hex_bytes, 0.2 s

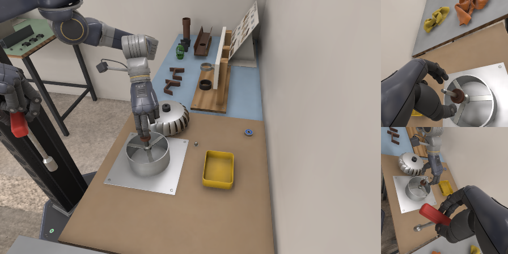R -328 280 327, 0 100 0, 83 0 55, 16, tips 15 29 124, 24 60 125, 6 60 125, -10 43 56, -22 41 51. L -151 491 523, 0 100 0, -23 0 97, 52, tips 15 -13 124, 24 -80 126, 7 -80 126, -10 -40 66, -21 -39 60. Base. Camera 665, 0 69 72, 100 0 0

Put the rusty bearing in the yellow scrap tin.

800800800800800800FC480080080080080080080080080080080080080080080080580496E800800800756800800800800800800800800800800800800800800800800800800
